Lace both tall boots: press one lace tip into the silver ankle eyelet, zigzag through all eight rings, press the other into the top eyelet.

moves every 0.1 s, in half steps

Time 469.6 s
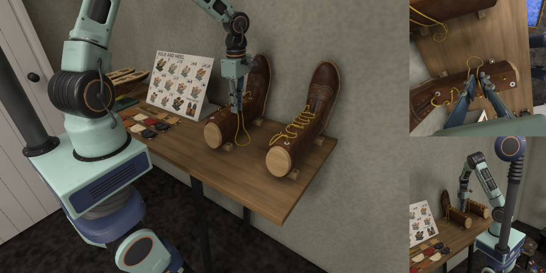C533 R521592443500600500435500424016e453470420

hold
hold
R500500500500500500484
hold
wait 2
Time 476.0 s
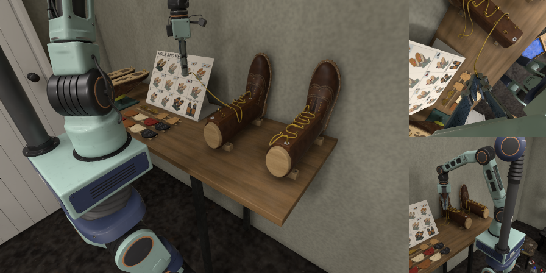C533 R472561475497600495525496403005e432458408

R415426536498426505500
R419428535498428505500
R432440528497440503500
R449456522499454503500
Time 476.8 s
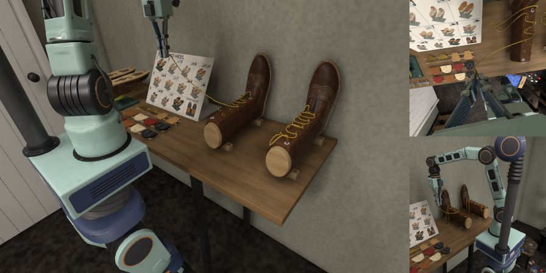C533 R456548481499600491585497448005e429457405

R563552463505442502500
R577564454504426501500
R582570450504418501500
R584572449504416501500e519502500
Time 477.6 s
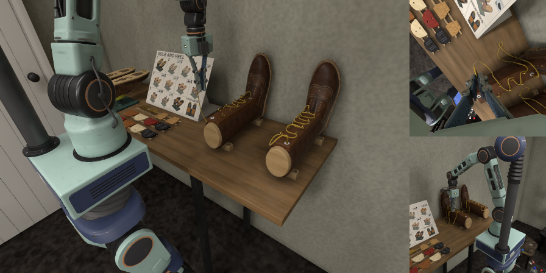C533 R489576461500600498585501552005e441459405

R571550454504438499500
R561534455502466499500
R555522457502486499500
R550514457
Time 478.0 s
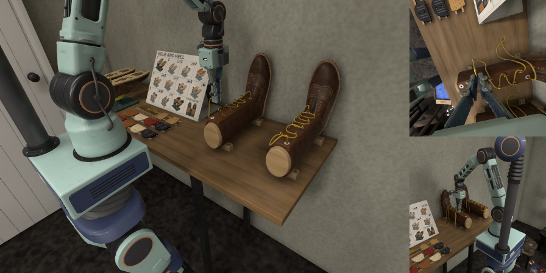C533 R503584451499600500566500575005e449461405

R544510461499500498500
R532506472
R520504484
R508502493
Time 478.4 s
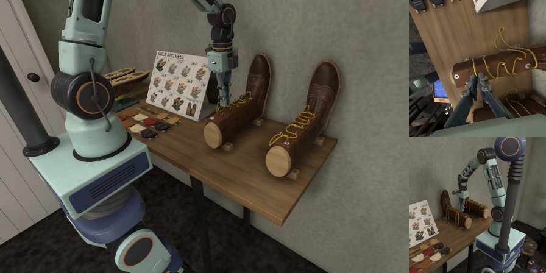C533 R511586445500600500566500576005e453462405

hold
hold
hold
hold
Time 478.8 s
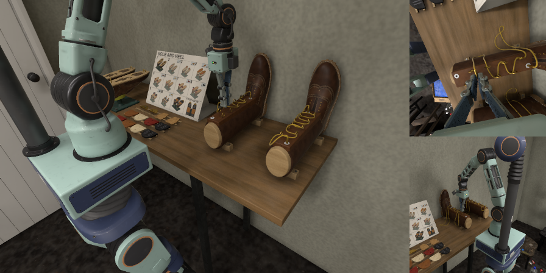C533 R511586444500600500566500576005e453462405

hold
hold
hold
hold
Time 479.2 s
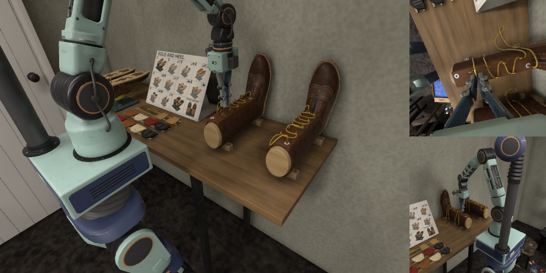C533 R511586444500600500566500576005e453462405

R499510503
R499520503
R499526503
R499522503
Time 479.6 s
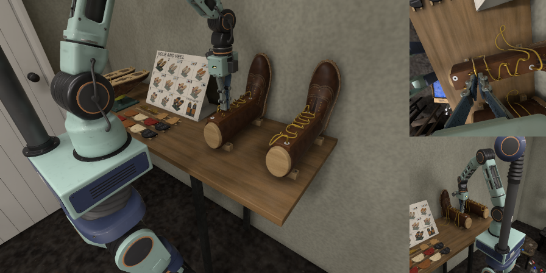C533 R510590445500600500566500576005e454463406

R499514503
R501504502500500500510
R500500500500500500507
hold
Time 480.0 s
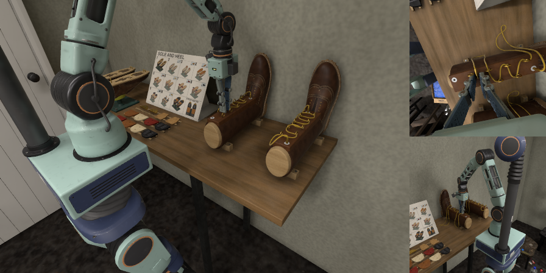C533 R510591445500600500566500575013e455463407

hold
R500496500
R502478499
R502460499500500500503
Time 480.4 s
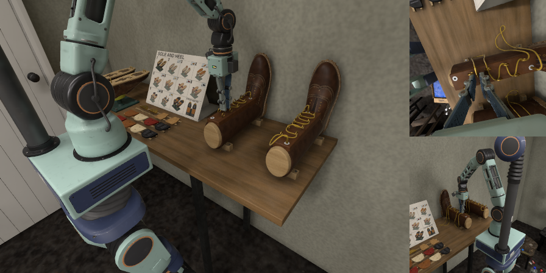C533 R511588445500600500566500575013e454463406

R492462507
R478478516
R470498528
R466514529
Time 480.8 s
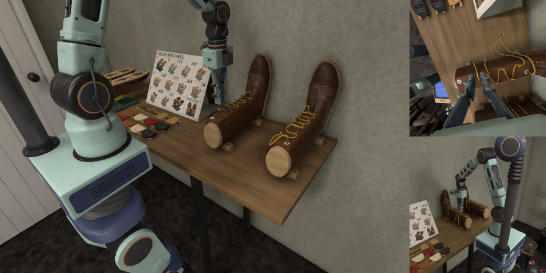C533 R506585449500600500566500576016e451461405

R481526517
R497534503
R507532495
R505524496
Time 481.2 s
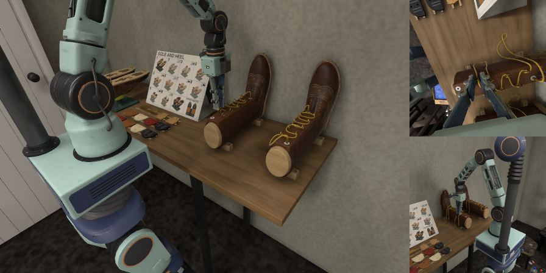C533 R505591450500600500566500575016e452463408

R501512497
hold
hold
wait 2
R499502498500500500484
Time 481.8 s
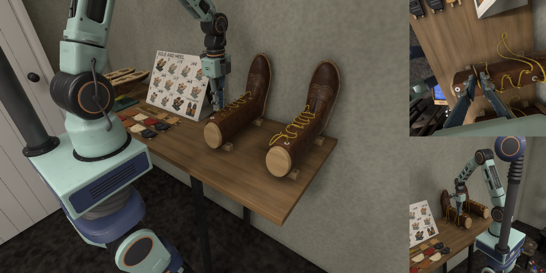C533 R505592450500600500566500576016e453463408

hold
hold
hold
hold
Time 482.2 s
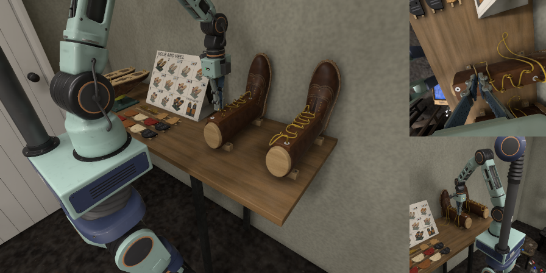C533 R505592450500600500566500575006e453463408

hold
R503498501504500505500
R505490502508500512500
R509484501516500520500
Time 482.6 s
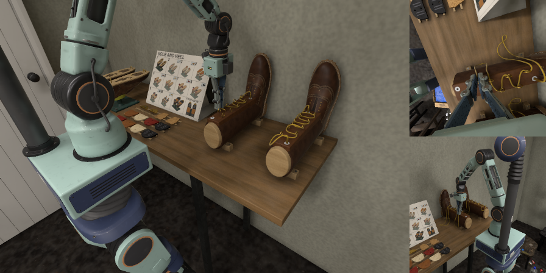C533 R505591450494600504566501575006e455463407

R511480502521500524500
R513482500520500521500
R515488495514500514500e522506490
R516498490507500508500
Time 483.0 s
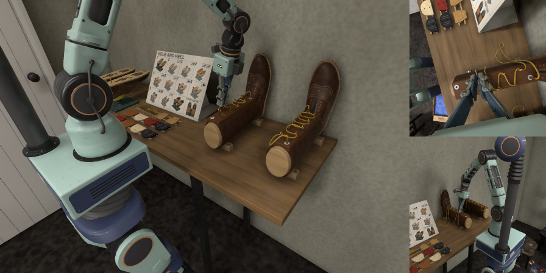C533 R508588449481597516566500575006e461464403

R519504487
R517508483
R517508483499500498500
R514508486493500492500
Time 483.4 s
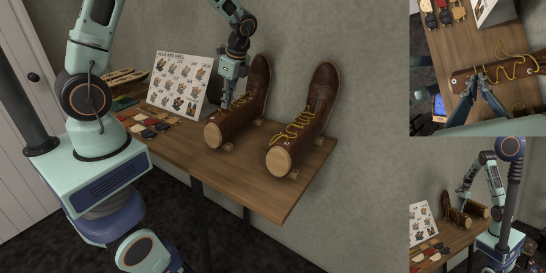C533 R512589446481597516566500575006e464466403

R510508492485500482500
R504508499481500477500
R502506499482500479500
R503504497486500486500
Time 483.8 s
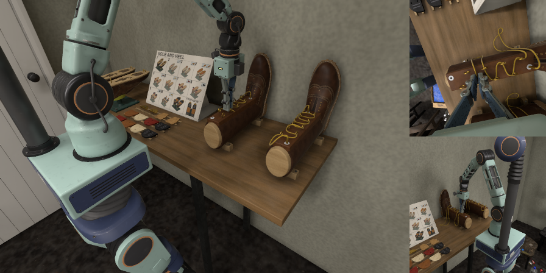C533 R513591445496600504566500576006e459464406

R501502497494500494500
R502500499497500499510
R502500499500500500507
hold
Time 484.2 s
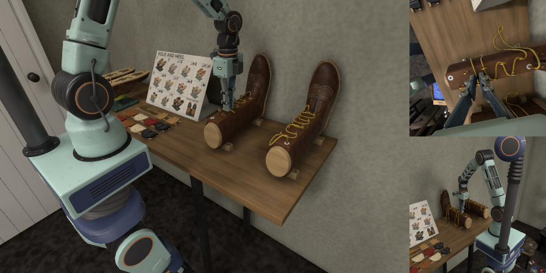C533 R513591445497600502566500575013e457464407

hold
R497492499499500498500
R496474501497500497500
R501466497496500495503
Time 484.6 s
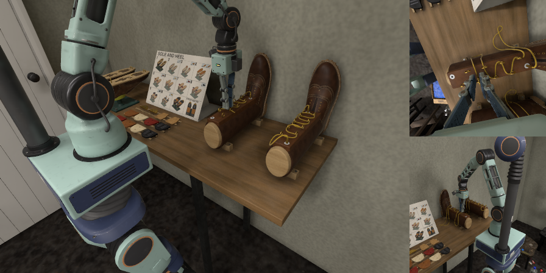C533 R513587445499600501566500575013e456463406

R512472487
R524488479
R533504473
R526518478
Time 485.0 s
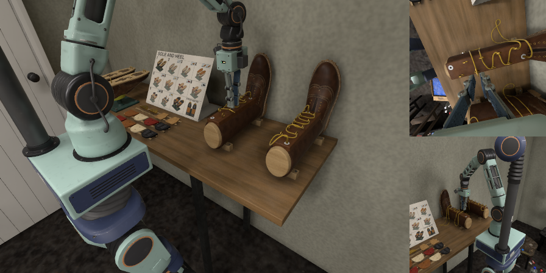C533 R519586441500600500566500575016e456463405

R510526492
R498528501
R495524504
R499516503
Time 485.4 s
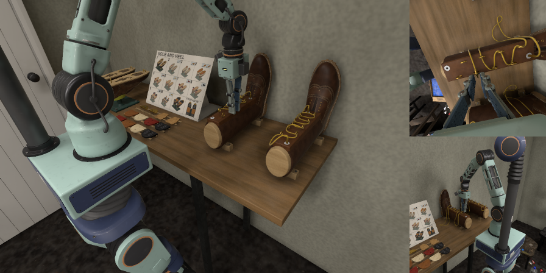C533 R519591441500600500566500575016e459465406

hold
R500502500
hold
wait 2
R500500500500500500484
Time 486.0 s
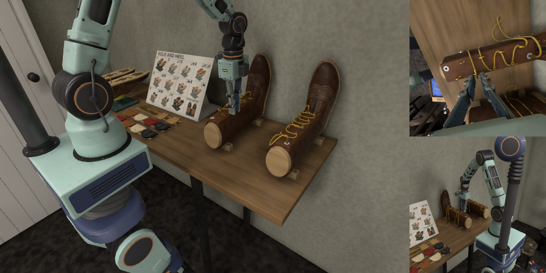C533 R519592441500600500566500575015e459465407

hold
hold
hold
hold
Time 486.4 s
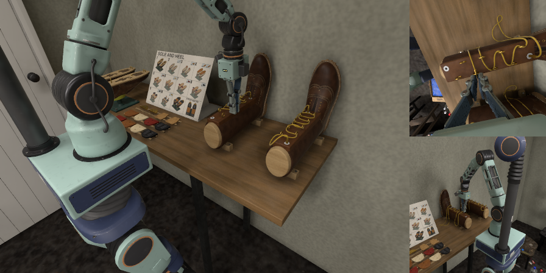C533 R519592441500600500566500575006e459465407

hold
R504498494
R514494486
R525488474500504500500
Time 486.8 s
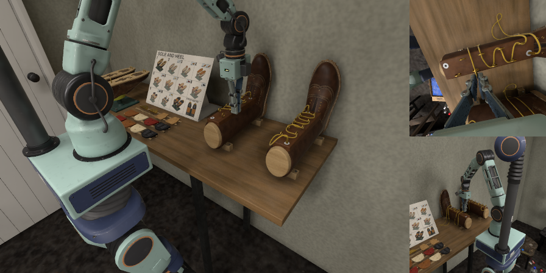C533 R520591439500600500566500576006e460465406

R533480463500512500500
R535464449500532500500
R534446433500560500500
R532434423500580500500e480484479
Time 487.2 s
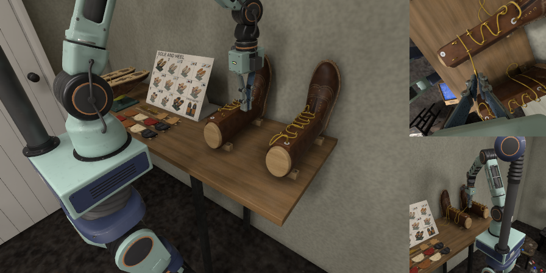C533 R528582426500600500587500550006e459463402

R533430418501588502500
R533428418499592503500
R534428416498592501500
R533430418498588501500
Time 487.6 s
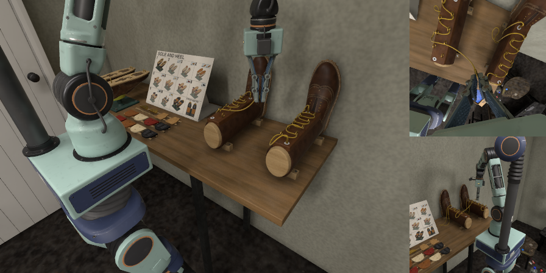C533 R536566408500600500599500483006e456460397

R530432424500584500500
R526442436500574500500
R519460453500558500500
R507482478498544501500
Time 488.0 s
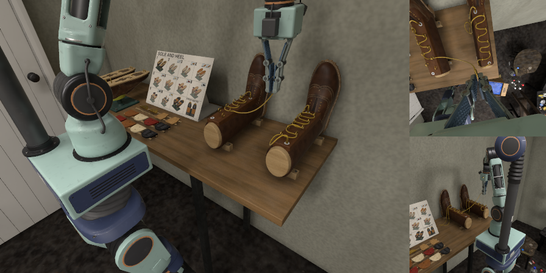C533 R541555396500600500577500437006e456459394

R496502501498538501500
R482522528500548500500
R471542549500566500500e487504528
R463556564500580500500e484506538
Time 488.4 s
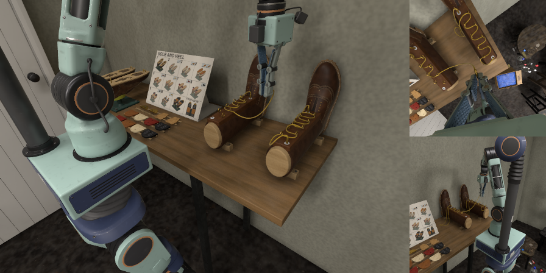C533 R536561403500600499544499410006e454460397

R459560570501588502500e482506540
R457560570503592501500
R458558568502592499500
R458558568500592500500
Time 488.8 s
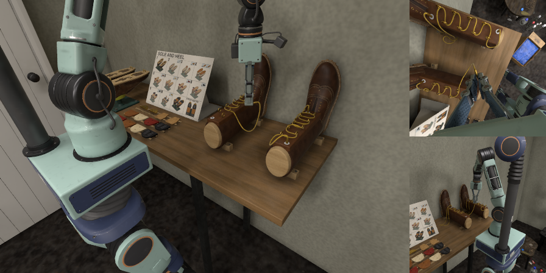C533 R527574418500600499477500403006e450461406

R457556570501592502500
R455548565503574501500
R454534556502544499500
R450522550500520500500e469504521
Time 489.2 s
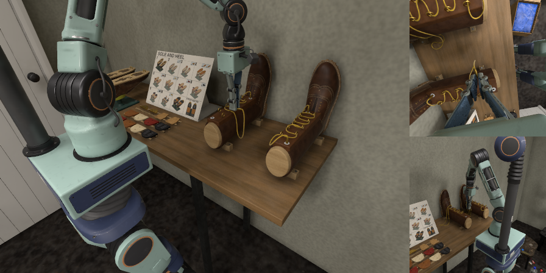C533 R517583431500600500436500423006e445464415

R447516548500508500500e467500516
R455512541
R466508531
R479506518
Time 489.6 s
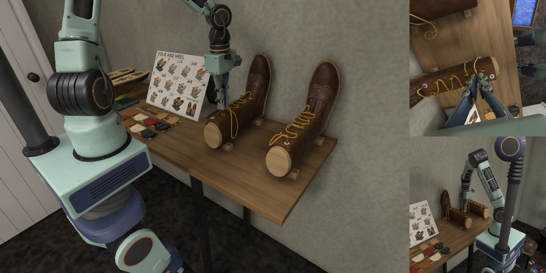C533 R508586439501600499434500424006e439464418

R492502507501500502500
hold
hold
hold
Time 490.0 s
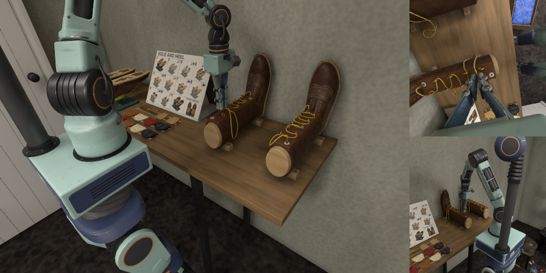C533 R507586440500600500434500425006e439464418

hold
hold
hold
R502510499
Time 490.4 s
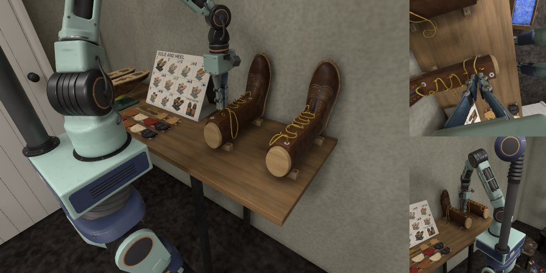C533 R507586440500600500434500425006e439464418

R502520499502500499500
R501524497
R501522497
R502514499
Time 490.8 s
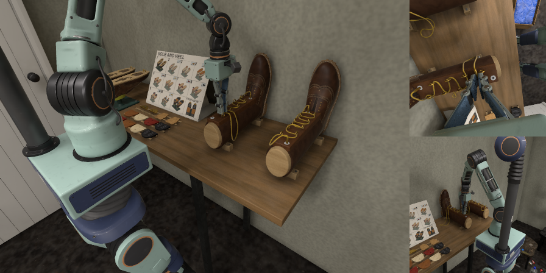C533 R508591439500600500434500425006e441465420

R500506500500500500510
R498500501500500500507
hold
hold
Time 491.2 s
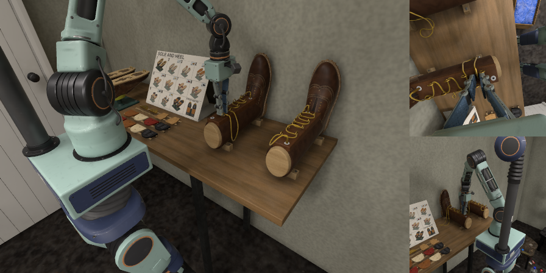C533 R508591439500600500434500425013e441466420

R500496500
R498478501
R500462500500500500503
R509464490
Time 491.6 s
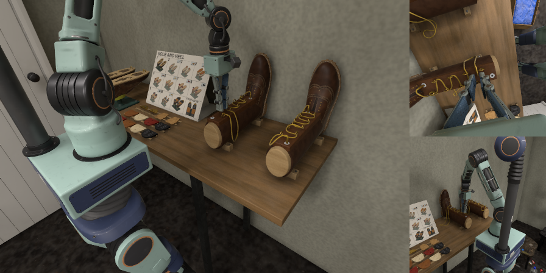C533 R508586439500600501434501425016e440464418

R519476483
R531496474
R534512471
R521526482
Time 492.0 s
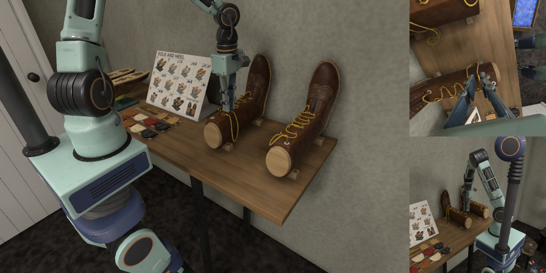C533 R514586434500600500434500425016e443464417

R503534497
R495532504
R497524503
R499512503
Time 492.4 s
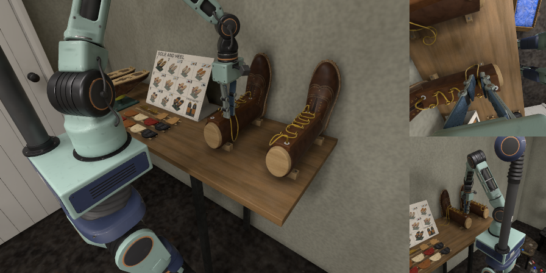C533 R513592434500600500434500425016e446467420

hold
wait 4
R498498501500500500484
hold
hold
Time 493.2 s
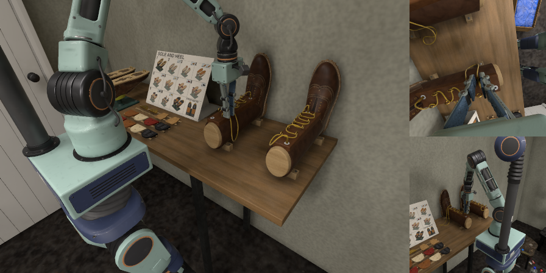C533 R513592434500600500434500425009e445467420

R502500499
hold
hold
R501500502499500498500
